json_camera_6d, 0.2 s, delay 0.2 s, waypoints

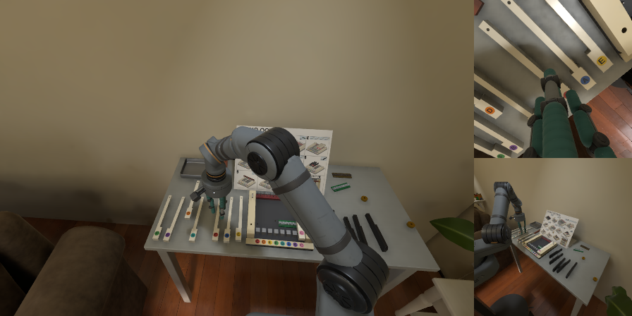R -67 204 833, 0 75 66, 99 8 -8, 34. Base. Camera 800, 0 -75 -67
{"arm": {"position": [-0.067, 0.204, 0.833], "rotation": [0.111, -0.657, 0.746, 0.994, 0.076, -0.082], "gripper": 0.034}, "base": [0.000, 0.000, 0.000]}

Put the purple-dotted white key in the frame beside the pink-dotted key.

{"arm": {"position": [-0.164, 0.204, 0.833], "rotation": [0.089, -0.663, 0.743, 0.996, 0.057, -0.068], "gripper": 0.035}, "base": [0.000, 0.000, 0.000]}
